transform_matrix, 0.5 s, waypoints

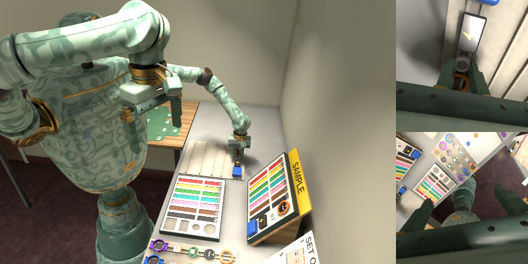R 463 -158 583, 3 0 -100, -10 -99 0, 110. L 371 516 32, 0 0 -100, -92 -39 0, 27. Base. Camera 790 -491 885, -46 70 -55, 83 55 -1
right matrix: 0.994 -0.105 0.032 0.463 -0.105 -0.995 0.001 -0.158 0.032 -0.005 -0.999 0.583; gripper: 0.110
left matrix: 0.394 -0.919 -0.001 0.371 -0.919 -0.394 0.005 0.516 -0.005 -0.001 -1.000 0.032; gripper: 0.027
base: 0.000 0.000 0.000

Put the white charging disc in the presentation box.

left matrix: 0.394 -0.919 0.000 0.372 -0.919 -0.394 0.005 0.512 -0.005 -0.002 -1.000 0.051; gripper: 0.017
